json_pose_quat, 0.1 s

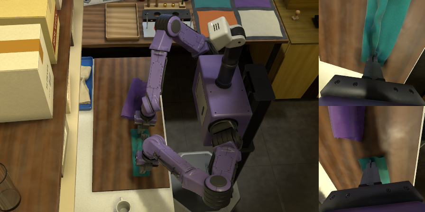R 396 31 28, 21 0 -98, -98 2 -21, 3. L 403 234 29, 20 -1 -98, -98 2 -20, 2. Base. Camera 494 979 1540, -11 -58 -81, -99 10 6
{"right": {"position": [0.396, 0.031, 0.028], "rotation": [0.074, -0.695, 0.712, -0.072], "gripper": 0.003}, "left": {"position": [0.403, 0.234, 0.029], "rotation": [0.072, -0.696, 0.710, -0.074], "gripper": 0.002}, "base": [0.000, 0.000, 0.000]}

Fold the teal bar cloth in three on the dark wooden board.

{"right": {"position": [0.395, 0.031, 0.028], "rotation": [0.068, -0.695, 0.712, -0.068], "gripper": 0.004}, "left": {"position": [0.402, 0.235, 0.029], "rotation": [0.069, -0.697, 0.710, -0.070], "gripper": 0.004}}
